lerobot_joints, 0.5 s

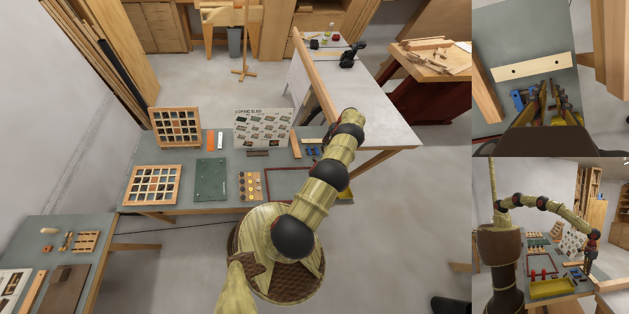R joints 50 73 12 36 0 59 -29, 560 -631 931, 0 0 -100, -35 -94 0, 17. Torso joints 416. Base. Camera 44 167 1892, 48 -10 -87, -22 -98 0
{"j1.pos": 50.0, "j2.pos": 73.2, "j3.pos": 11.7, "j4.pos": 36.0, "j5.pos": 0.0, "j6.pos": 58.7, "j7.pos": -29.3, "grip.pos": 13, "t1.pos": 416.3, "forward.pos": 0.0, "left.pos": 0.0, "turn_left.pos": 0.0}

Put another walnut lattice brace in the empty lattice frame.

{"j1.pos": 49.9, "j2.pos": 72.3, "j3.pos": 12.3, "j4.pos": 36.8, "j5.pos": 0.0, "j6.pos": 58.1, "j7.pos": -29.2, "grip.pos": 13, "t1.pos": 416.3, "forward.pos": 0.0, "left.pos": 0.2, "turn_left.pos": 0.0}
